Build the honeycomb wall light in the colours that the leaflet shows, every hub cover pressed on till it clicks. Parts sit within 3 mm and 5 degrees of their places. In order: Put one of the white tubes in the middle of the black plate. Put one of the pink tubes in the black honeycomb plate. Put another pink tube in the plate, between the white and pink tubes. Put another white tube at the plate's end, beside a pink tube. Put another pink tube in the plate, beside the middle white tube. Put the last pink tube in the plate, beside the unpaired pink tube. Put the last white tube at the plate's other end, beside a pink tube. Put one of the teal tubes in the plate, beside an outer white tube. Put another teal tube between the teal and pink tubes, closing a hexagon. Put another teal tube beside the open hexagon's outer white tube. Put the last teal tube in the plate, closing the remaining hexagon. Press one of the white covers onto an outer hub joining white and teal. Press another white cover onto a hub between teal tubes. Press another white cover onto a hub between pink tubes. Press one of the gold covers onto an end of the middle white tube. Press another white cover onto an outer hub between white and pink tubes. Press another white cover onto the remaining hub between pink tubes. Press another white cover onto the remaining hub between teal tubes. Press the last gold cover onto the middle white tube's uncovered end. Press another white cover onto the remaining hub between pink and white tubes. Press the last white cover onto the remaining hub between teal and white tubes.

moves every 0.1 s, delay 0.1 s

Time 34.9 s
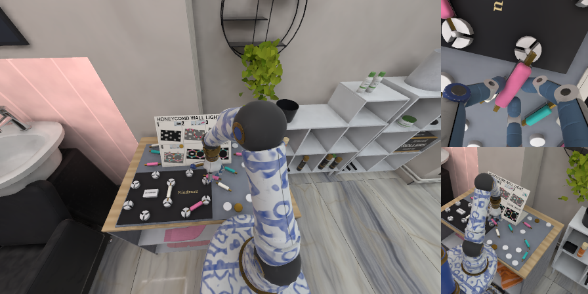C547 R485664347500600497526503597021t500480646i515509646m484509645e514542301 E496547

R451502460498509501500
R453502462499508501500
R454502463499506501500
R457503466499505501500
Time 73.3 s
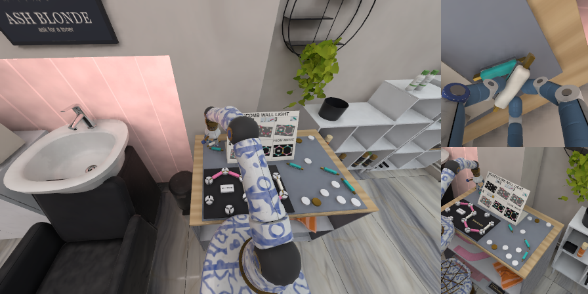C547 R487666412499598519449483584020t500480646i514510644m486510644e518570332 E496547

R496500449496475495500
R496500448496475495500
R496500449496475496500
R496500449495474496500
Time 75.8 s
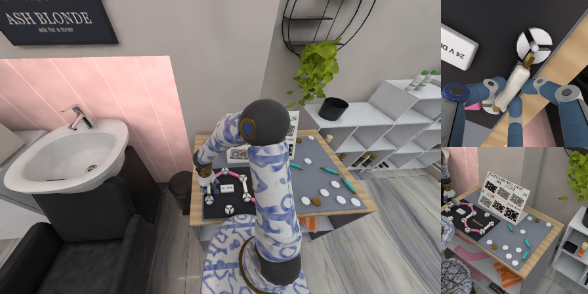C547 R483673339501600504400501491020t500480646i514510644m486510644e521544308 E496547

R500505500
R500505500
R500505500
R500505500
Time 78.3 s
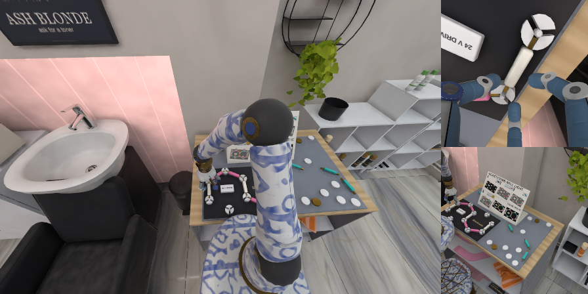C547 R484667347501600504400501507041t500472646i524514647m475515647e523543308 E496547

R504497542499526501500
R504500541500528501500
R505500539500529501500
R504499537501529501500
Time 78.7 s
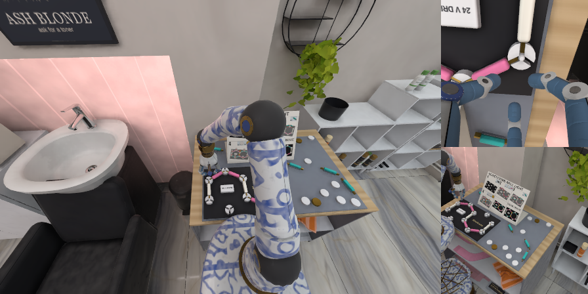C547 R485666363501600502409500542041t500472646i524514647m475515647e523548314 E496547

R503500536501529501500
R503500536500530501500
R504500535500529501500
R504500535500529501500
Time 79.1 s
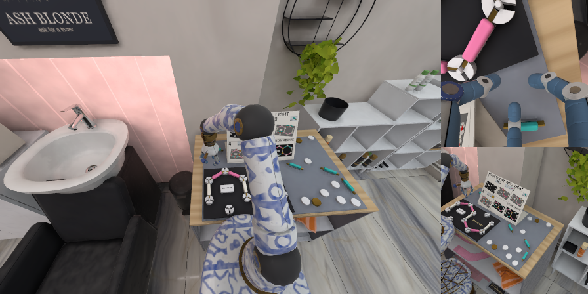C547 R487666382501600501442500582041t500472646i524514647m475515647e519557322 E496547

R504500536500529501500
R504500538501529500500
R504500539501529500500
R504500539500527501500
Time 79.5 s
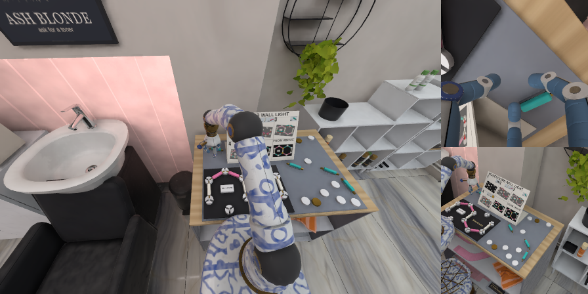C547 R488666398501600500484500599041t500472646i524514647m475515647e516568330 E496547

R504503539500524501500
R504507537501521500500
R503512527501515500500
R502516515501510500500
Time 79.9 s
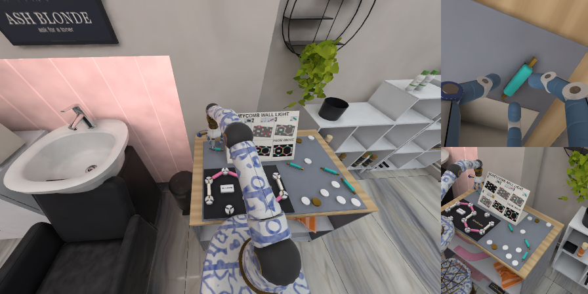C547 R490668412501600500514500599041t500472646i524514647m475515647e514581337 E496547

R501514507501505500500
hold
R500501500
hold
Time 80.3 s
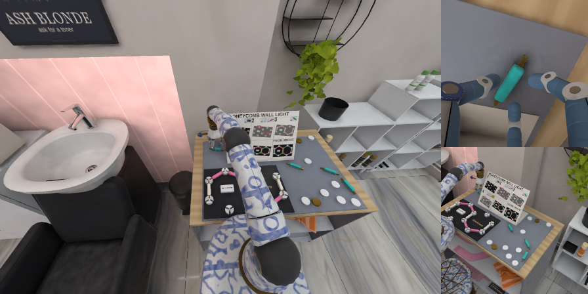C547 R490673415500600500520500598041t500472646i524514647m475515647e514589340 E496547

hold
R504502500
R508505499
R506508499
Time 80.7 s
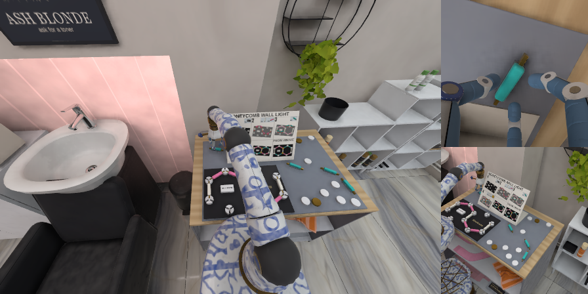C547 R492674415500600500520500598041t500472646i524514647m475515647e515588340 E496547

R502509500
R501510500
R501509500
R500505500
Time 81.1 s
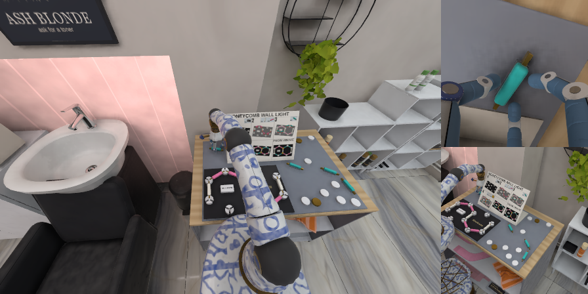C547 R493678415500600500520500598041t500472646i524514647m475515647e515590341 E496547

hold
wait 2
Rt500505500i495497500m505497500
Rt500510500i490494500m510494500
Rt500502500i497498499m503498499
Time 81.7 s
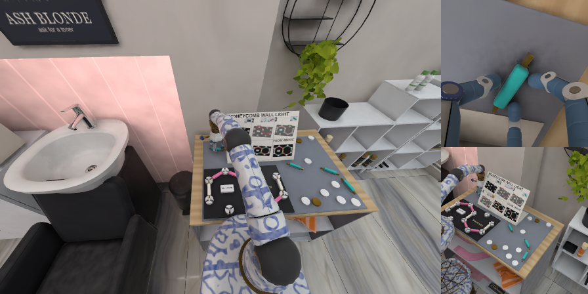C547 R492679415500600500520500598036t500474646i522513647m477513647e515590341 E496547

Rt500505498i492495497m508495497
Rt500506498i492495496m508495496
Ri492495497m508495497
Rt500506498m505497498
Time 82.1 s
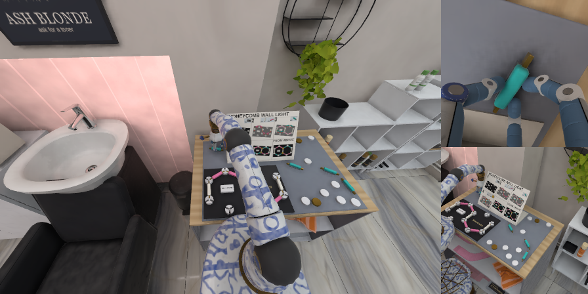C547 R492679415500600500520500598021t500479646i515509645m485509645e515590341 E496547

Rt500507498m503497499
Rt500506498m504497498
hold
hold
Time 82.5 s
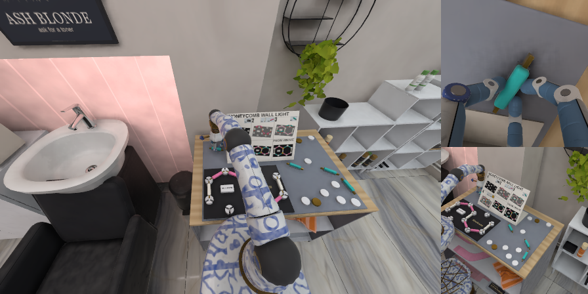C547 R492679415500600500520500598019t500479646i513509645m486509645e515590341 E496547

R500490499
R499480498500501500500
R493472489
R486470479500501500500
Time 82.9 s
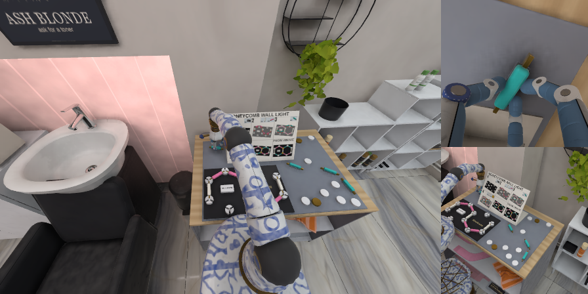C547 R492674415500600500521500598019t500479646i513509645m487509644e515587340 E496547

R478479467499502500500
R473492458499503501500
R470497455499503501500
R469498454499503500500
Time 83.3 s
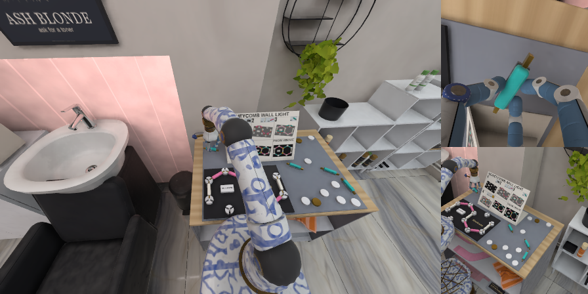C547 R482666398499600500524500597019t500479646i513509645m487509644e510568328 E496547

R469499455498504500500e489480479
R470499455498504500500
R470499455499504500500m502496499
R469499454499504500500
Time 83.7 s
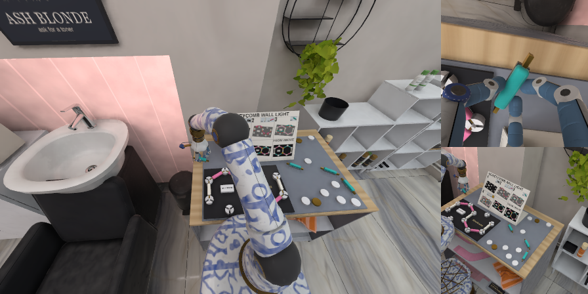C547 R470665380500600499529501596019t500479646i513509645m487509644e506560321 E496547

R470499455498504501500
R470499455498504501500
R469499454499504500500
R470499455499503500500
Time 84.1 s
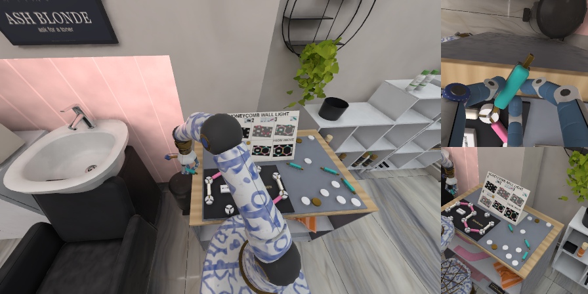C547 R456665360499600498535502594019t500479646i513509645m487509645e500554311 E496547

R469499454499503500500
R469499454499504500500
R470499454498503500500
R471499455498503501500
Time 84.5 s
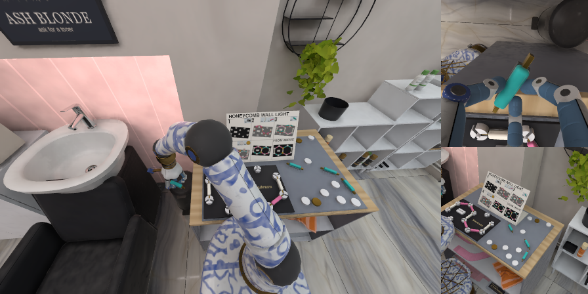C547 R441665337499600497541503591019t500479646i513509645m487509645e492551299 E496547

R473499460
R476499465500502500500
R481500472
R487500480
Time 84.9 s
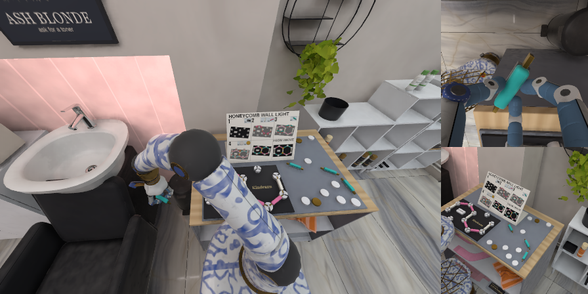C547 R431664321499600496543504590019t500479646i513509645m487509645e488551293 E496547

R493499490499500501500
hold
hold
hold
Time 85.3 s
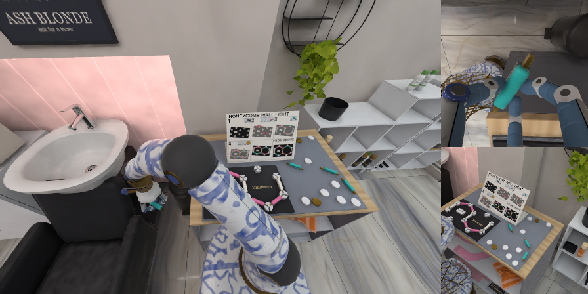C547 R427664316498600496544505590019t500479646i513509645m487509645e486551291 E496547

hold
Rm503497498 B500495500
B500485500
B500473500
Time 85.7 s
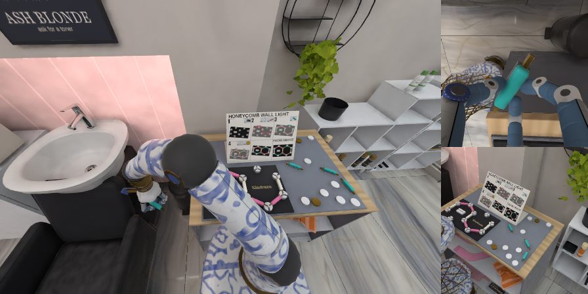C547 R427665316498600496544505590019t500479646i513509645m487509645e486551291 E496547

R502499500 B501462500
B501454500
B500448500
B500444500
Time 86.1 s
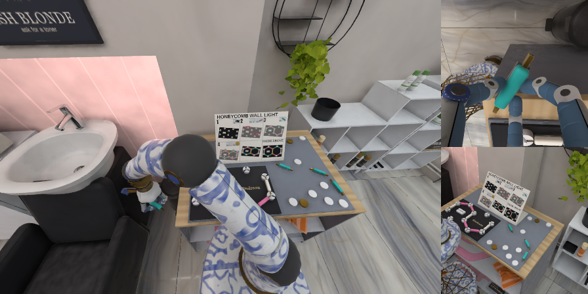C547 R427664316498600496544505590019t500479646i513509645m487509644e483551290 E496547

B501441500
B501440500
B501441500
B500444500
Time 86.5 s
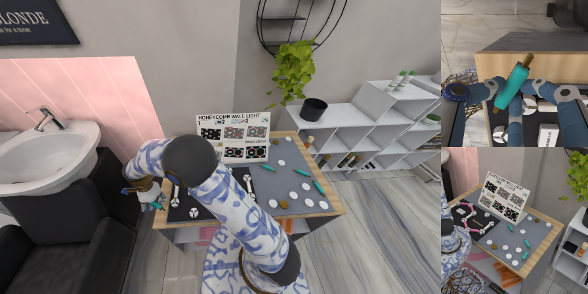C547 R427664316498600496544505590019t500479646i513509645m487509644e486551291 E496547

B500451499
B501459499
B501468500
B500478500
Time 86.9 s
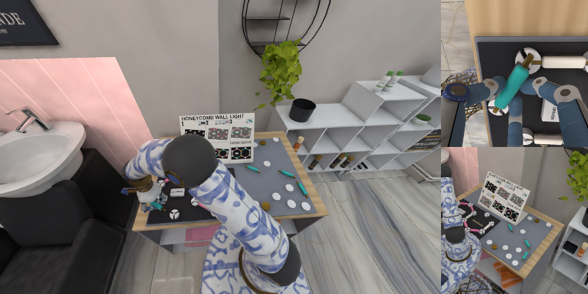C547 R427664316498600496544505590019t500479646i513509645m487509644e484551291 E496547

B500489500
hold
hold
hold
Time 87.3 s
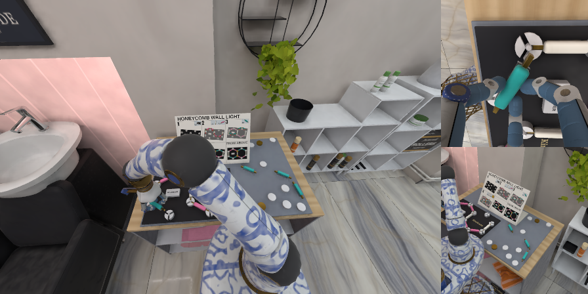C547 R427665316498600496544505590019t500479646i513509645m487509644e486551291 E496547

hold
hold
hold
R503504499
R505509498
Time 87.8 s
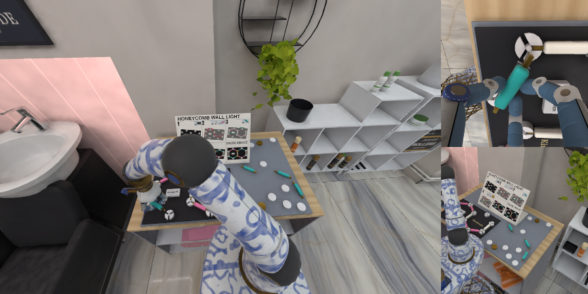C547 R427664316498600496544505590019t500479646i513509645m487509644e486551291 E496547

R504512499
R502512500
R501508500
hold
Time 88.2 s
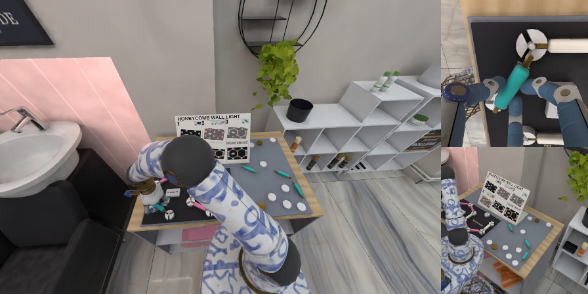C547 R428669315498600496544505590019t500479646i513509645m487509644e485553292 E496547

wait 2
R500500500
R499501499
R499503499
R500504500
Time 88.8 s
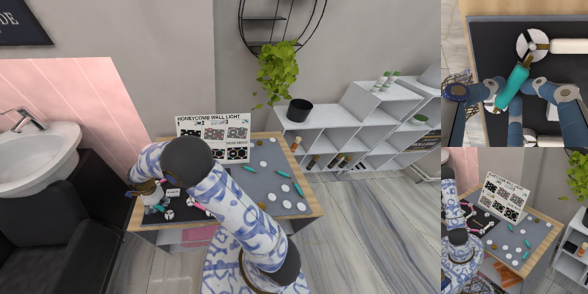C547 R428670315498600496544505590019t500479646i513509645m487509644e484553292 E496547

R500505500
R500505500
R500505500
R501505500
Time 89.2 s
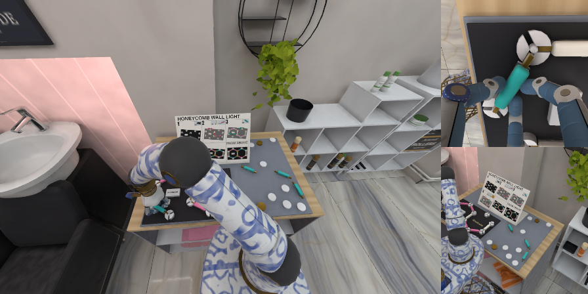C547 R428672315498600496544505590019t500479646i513509645m487509644e483554292 E496547

R501505500
R500505500
R500505500
R500504500
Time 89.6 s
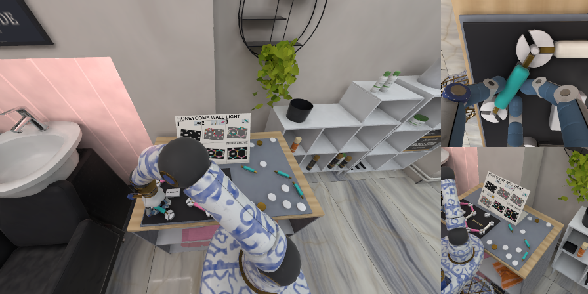C547 R428675315498600496544505590019t500479646i513509645m487509644e482555293 E496547

R500503500
hold
hold
hold
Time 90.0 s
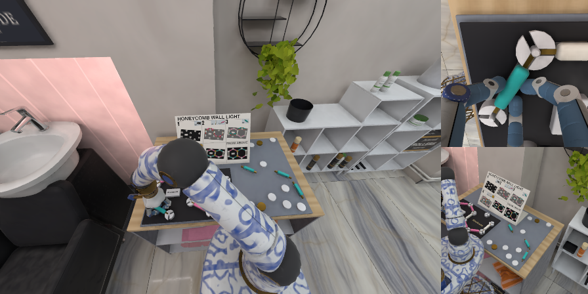C547 R428676315498600496544505590019t500479646i513509645m487509644e482556293 E496547

Rt500503499i498498499m501498499
Rt500499500i499500500m501500500
Ri501500500m499500500
Rt500498500i502501500m498501500
Rt500498500i503501500m497501500
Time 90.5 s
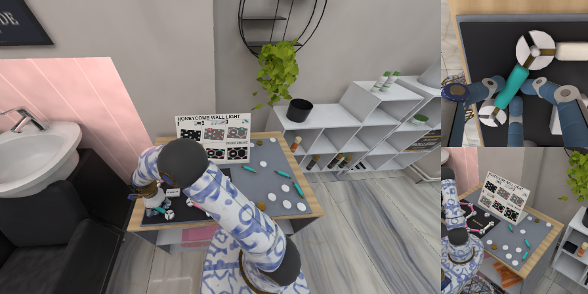C547 R428676315498600496544505590021t500478647i514510645m487510645e482556293 E496547

Rt500497500i503501500m497501500
Rt500495500i508503501m492503501
Ri508503501m492503501
Rt500497500i507503502m493503502
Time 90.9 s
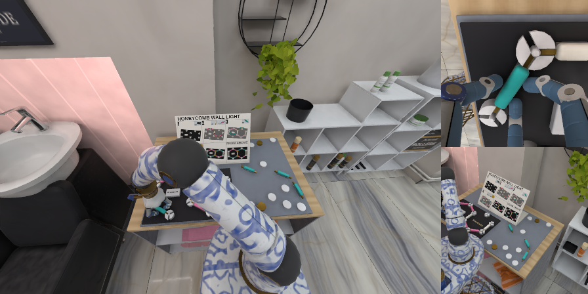C547 R428676315498600496544505590033t500473647i520512646m480513645e482556293 E496547

Ri504502501m496502501
R501495500i503501501m497501501
R501485500
R510477501
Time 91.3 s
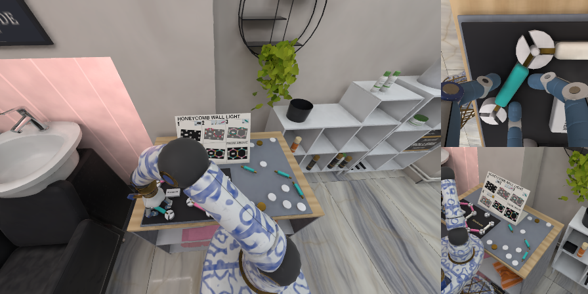C547 R428673315498600496544505590040t500472647i524514647m476514646e483555292 E496547

R525475504500502499500
R542481507500504499500
R556490509500506499500
R563497509500507499500
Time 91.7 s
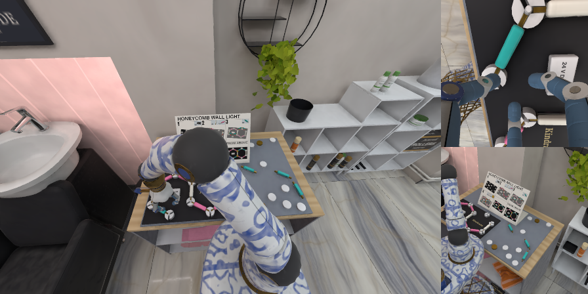C547 R442666317498600496548504588041t500472647i525514647m475514646e492547291 E496547

R564500509500508499500
R564500510500509499500
R565500510500510499500
R565500510500510498500
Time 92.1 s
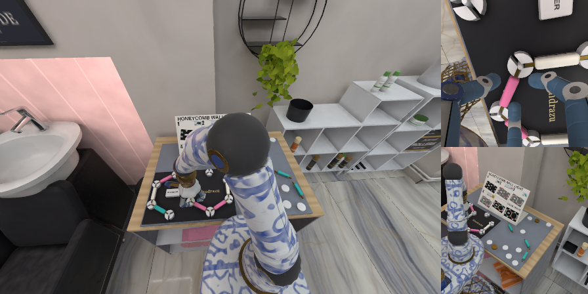C547 R470665322498600497559504581041t500472647i525514647m475514647e506539289 E496547

R565499510500511498500
R566499510500511498500
R564500510501511498500
R564500510501511498500
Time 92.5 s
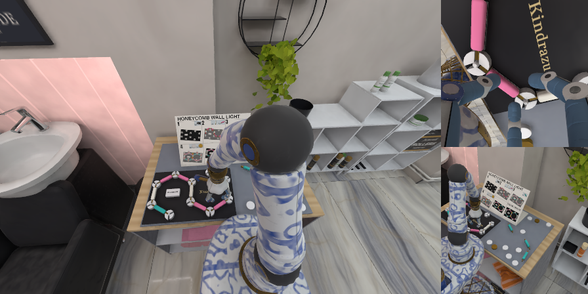C547 R499665326498600497571503570041t500472647i525514647m475514647e519535287 E496547

R566500510500512498500
R565500511500512499500
R565500511501512498500
R566500510501511498500
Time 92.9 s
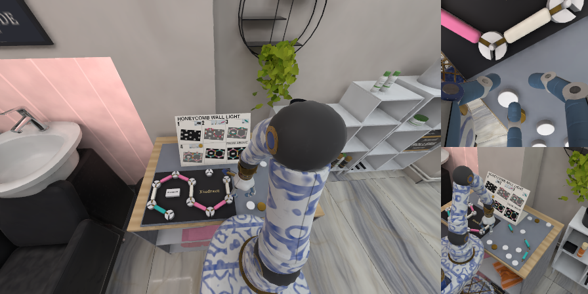C547 R528665330498600498583503556041t500472647i525514647m475514647e529534288 E496547

R566500511501511498500
R566500511501511498500
R566500510500510498500
R565499510500510498500
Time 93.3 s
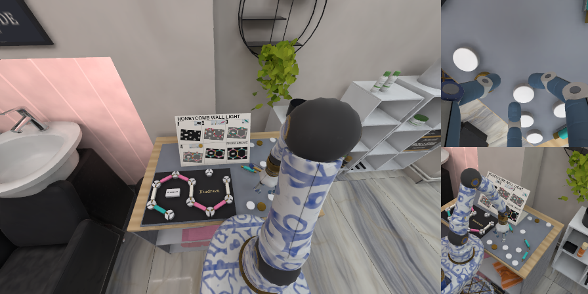C547 R556665335499600499591501542041t500472647i525514647m475514647e537535292 E496547

R565499511501509499500
R566500511501509499500
R565500510500508498500
R557502509500506498500
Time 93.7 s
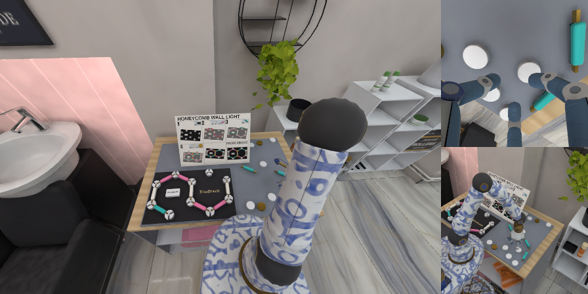C547 R588665340500600499596501527041t500472647i525514647m475514647e550541302 E496547

R549506507501505499500
R535512505501504499500
R519517503
R508515502
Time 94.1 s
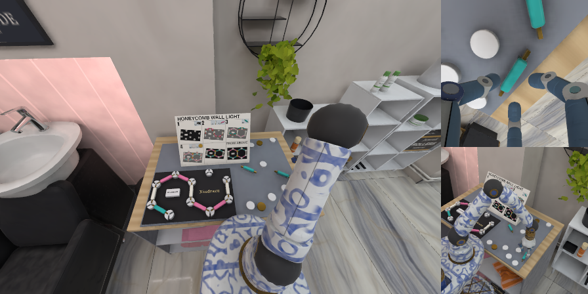C547 R604668342500600500598500522041t500472647i525514647m475514647e558546308 E496547

R502507501
hold
hold
R500500500
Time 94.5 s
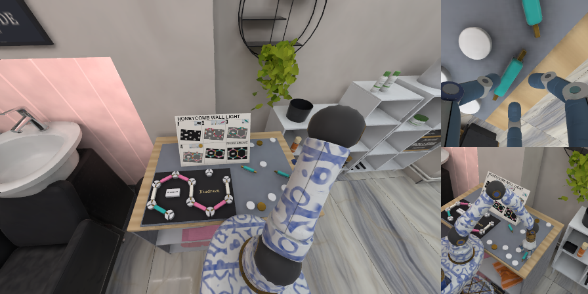C547 R605671343501600500598499522041t500472647i525514647m475514647e560549310 E496547

R499502499500501500500
R498506497
R497509497
R499511498
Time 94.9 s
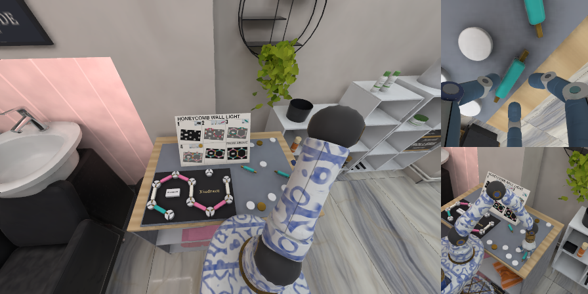C547 R604674342501600500598499521041t500472647i525514647m475514647e561549311 E496547

R500511499
R500511500
R500507500
R500503500
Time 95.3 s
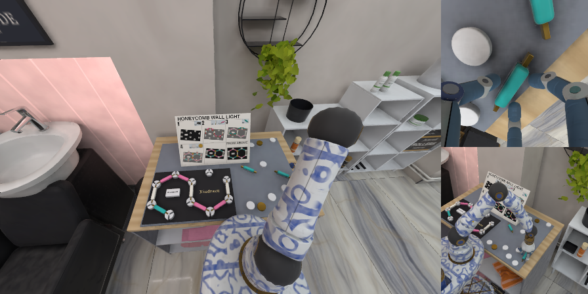C547 R604678341501600500598499521041t500472647i525514647m475514647e563552312 E496547

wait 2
Rt500503500i497498500m502499500
Rt500509500i492496500m507496500
Rt500505500i497498500m503498500
Rt500504499i494496498m506496498
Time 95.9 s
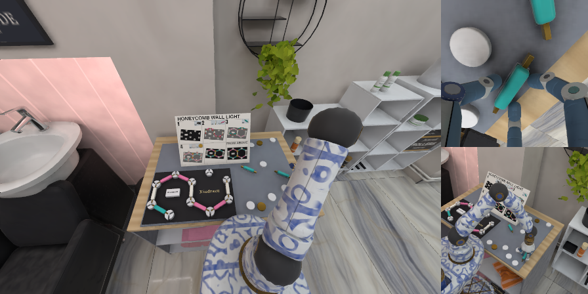C547 R604679341501600500598499521035t500475647i522513647m477513647e563552313 E496547

Rt500502500i498499500m502499500
Rt500505500i496498500m504498500
Rt500499500i497498500
Ri499499500m504498500
Rt500504499i497498499m502498499
